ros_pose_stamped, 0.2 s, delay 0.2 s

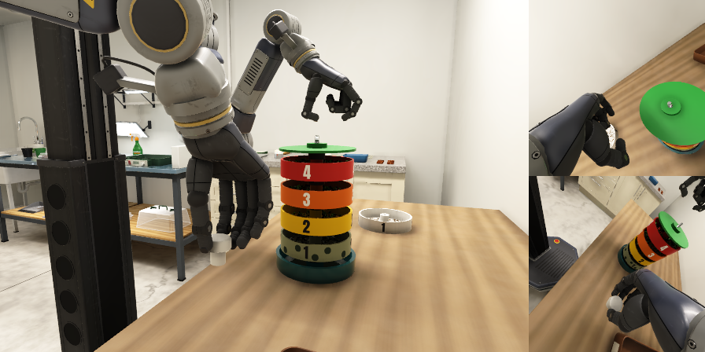R 412 -252 134, -1 -17 -98, 5 98 -17, 23, tips 15 29 123, 22 67 125, 4 68 126, -12 62 122, -28 65 110. L 472 113 267, 0 -7 -100, -100 0 0, 29, tips 16 -16 107, 16 -78 108, 6 -44 74, -10 -41 66, -22 -39 60. Base. Camera 605 -563 268, -38 91 -16, 92 38 -1
right_pose: {position: {x: 0.4123, y: -0.2521, z: 0.1345}, orientation: {x: -0.026, y: -0.996, z: 0.088, w: 0.001}}
right_gripper: {position: 0.0234}
right_thumb: {thumb_x: 0.0155, thumb_y: 0.0294, thumb_z: 0.1235}
right_index: {index_x: 0.0216, index_y: 0.0675, index_z: 0.1254}
right_middle: {middle_x: 0.0043, middle_y: 0.0682, middle_z: 0.1256}
right_ring: {ring_x: -0.0124, ring_y: 0.0618, ring_z: 0.1219}
right_little: {little_x: -0.0279, little_y: 0.0646, little_z: 0.1096}
left_pose: {position: {x: 0.4718, y: 0.1127, z: 0.2673}, orientation: {x: 0.708, y: -0.705, z: 0.024, w: 0.022}}
left_gripper: {position: 0.0291}
left_thumb: {thumb_x: 0.0157, thumb_y: -0.0164, thumb_z: 0.1067}
left_index: {index_x: 0.0159, index_y: -0.0775, index_z: 0.1075}
left_middle: {middle_x: 0.0061, middle_y: -0.0436, middle_z: 0.0743}
left_ring: {ring_x: -0.0099, ring_y: -0.0405, ring_z: 0.0658}
left_little: {little_x: -0.0216, little_y: -0.0391, little_z: 0.0595}
base: {forward: 0.0000, left: 0.0000, turn_left: 0.000}

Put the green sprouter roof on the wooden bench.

right_pose: {position: {x: 0.4027, y: -0.2936, z: 0.0727}, orientation: {x: -0.231, y: -0.969, z: 0.082, w: 0.019}}
right_gripper: {position: 0.0087}
right_thumb: {thumb_x: 0.0195, thumb_y: 0.0554, thumb_z: 0.1145}
right_index: {index_x: 0.0203, index_y: 0.0503, index_z: 0.1202}
right_middle: {middle_x: 0.0046, middle_y: 0.0577, middle_z: 0.1218}
right_ring: {ring_x: -0.0124, ring_y: 0.0617, ring_z: 0.1219}
right_little: {little_x: -0.0278, little_y: 0.0645, little_z: 0.1096}
left_pose: {position: {x: 0.4715, y: 0.0453, z: 0.2708}, orientation: {x: 0.709, y: -0.706, z: 0.000, w: -0.001}}
left_gripper: {position: 0.0289}
left_thumb: {thumb_x: 0.0156, thumb_y: -0.0162, thumb_z: 0.1066}
left_index: {index_x: 0.0155, index_y: -0.0774, index_z: 0.1074}
left_middle: {middle_x: 0.0062, middle_y: -0.0437, middle_z: 0.0740}
left_ring: {ring_x: -0.0099, ring_y: -0.0405, ring_z: 0.0659}
left_little: {little_x: -0.0214, little_y: -0.0391, little_z: 0.0596}
base: {forward: 0.0000, left: 0.0001, turn_left: 0.000}
